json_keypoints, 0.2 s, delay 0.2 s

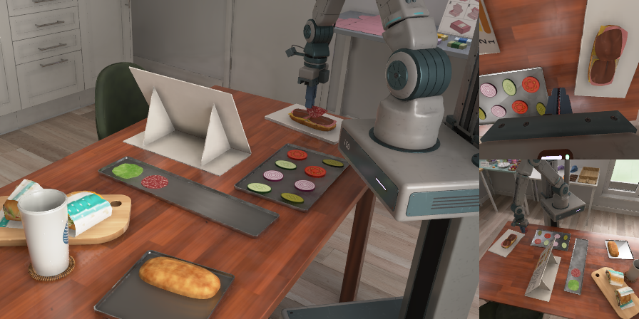R 151 -417 137, 0 1 -100, -70 -71 -1, 3. Base. Camera 700 1059 717, -20 -87 -45, -98 20 5
{"arm": {"points": [150.7, -417.4, 256.9, 159.1, -408.4, 137.0, 142.8, -425.0, 136.9]}, "base": [0.0, 0.0, 0.000]}

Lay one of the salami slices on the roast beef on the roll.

{"arm": {"points": [100.7, -501.7, 235.9, 109.2, -492.8, 116.0, 92.3, -509.9, 115.9]}, "base": [-0.1, -0.1, 0.000]}
